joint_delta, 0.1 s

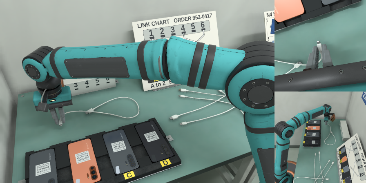R joints -54 20 82 0 78 55, 532 641 878, -1 0 -100, 2 100 0, 11. Camera -71 547 1433, 75 -23 -62, -30 -95 0

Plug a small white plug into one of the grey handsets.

R465533459503504496490
